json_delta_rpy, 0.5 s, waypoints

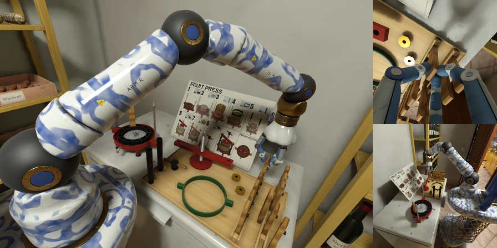R 540 -320 134, 0 1 -100, 1 -100 -1, 7, tips 0 -15 145, 7 7 144, -7 7 144. Base. Camera 9 -330 514, 72 48 -50, 58 -81 5

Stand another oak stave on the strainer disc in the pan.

{"arm": {"position": {"x": -0.3, "y": -0.3, "z": 14.2}, "rotation": {"roll": -0.1, "pitch": 0.0, "yaw": 0.0}, "grip": 0.00, "thumb": {"thumb_x": 0.0, "thumb_y": 11.0, "thumb_z": -5.0}, "index": {"index_x": -2.9, "index_y": -9.0, "index_z": -2.9}, "middle": {"middle_x": 1.5, "middle_y": -8.0, "middle_z": -2.6}}}
